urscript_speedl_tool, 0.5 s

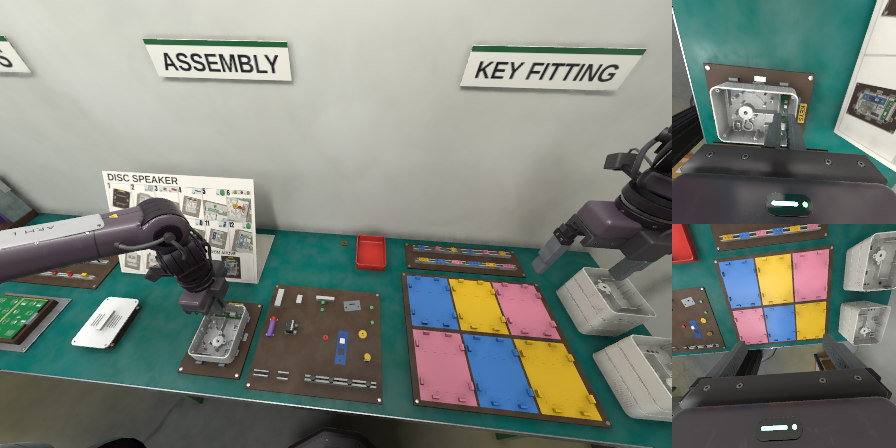R 393 341 236, 0 100 0, 99 0 -11, 110. L -285 585 292, 1 100 0, 9 0 100, 8. Base. Camera 646, 0 71 70, 100 0 0

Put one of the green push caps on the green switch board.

speedl(in_tool([0.000, 0.001, 0.000, 0.00, 0.00, 0.00]), a=5) # right
rq_move(0) # right
speedl(in_tool([-0.004, 0.000, -0.001, 0.00, 0.00, 0.00]), a=5) # left
rq_move(255) # left
set_base([0.000, 0.000, 0.000])
